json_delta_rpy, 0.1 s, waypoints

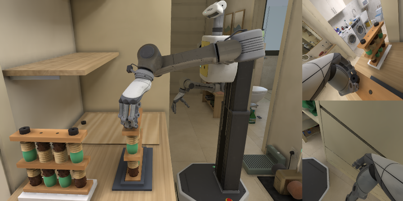R 222 -245 792, -38 0 -93, 93 2 -38, 104, tips 9 -10 133, 25 112 135, 7 113 135, -11 113 131. L 526 733 1117, -1 1 -100, -47 -88 0, 23, tips 15 -29 135, 25 -70 136, 7 -68 136, -12 -65 131. Base. Camera 447 1360 1400, 2 -95 -31, -100 -2 -1

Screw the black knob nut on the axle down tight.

{"right": {"position": {"x": 0.8, "y": -0.5, "z": -0.3}, "rotation": {"roll": -0.1, "pitch": -0.4, "yaw": -0.1}, "index": {"index_x": 0.0, "index_y": -0.1, "index_z": 0.0}, "middle": {"middle_x": 0.0, "middle_y": -0.1, "middle_z": 0.0}, "ring": {"ring_x": 0.0, "ring_y": -0.1, "ring_z": 0.0}}, "left": {"position": {"x": -0.1, "y": -1.7, "z": 0.7}, "rotation": {"roll": -0.5, "pitch": -0.3, "yaw": -44.5}, "grip": 0.06, "thumb": {"thumb_x": 2.4, "thumb_y": -23.1, "thumb_z": -6.9}, "index": {"index_x": -2.1, "index_y": 12.3, "index_z": -4.5}, "middle": {"middle_x": -0.7, "middle_y": 6.2, "middle_z": -2.6}, "ring": {"ring_x": 0.0, "ring_y": 0.3, "ring_z": 0.4}}, "base": {"forward": 0.2, "left": -0.9, "turn_left": 0.0}}
